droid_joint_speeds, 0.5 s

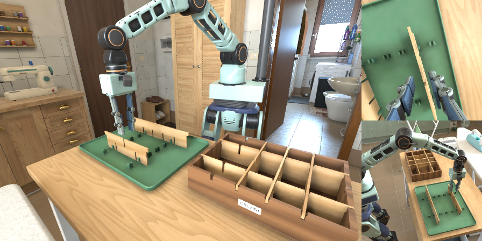R joints 22 51 0 67 0 62 -101, 608 -237 127, 0 1 -100, 98 -20 0, 30. Torso joints 402. Base. Camera 1035 201 364, -83 -43 -36, -45 89 -4

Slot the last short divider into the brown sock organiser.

[0.02, 0.02, 0.01, 0.00, 0.01, -0.03, -0.02, 0.78, 0.000, 0.000, 0.000, 0.000]
